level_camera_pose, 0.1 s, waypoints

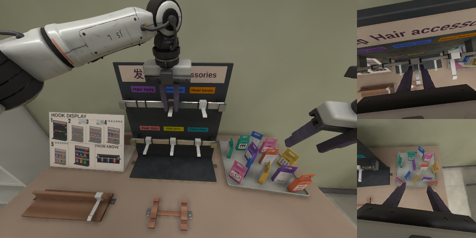R 386 263 260, 11 91 39, 96 0 -27, 73. L -28 207 397, 1 97 26, 100 0 -5, 27. Base. Head 2 33. Camera 584, 0 55 84, 100 0 0
R597566315511591539596500473073 L493552349501597526600500495027 B500500500 E500500

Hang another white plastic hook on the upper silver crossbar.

R597566315511592539596500473073 L493552349501597526600500495033
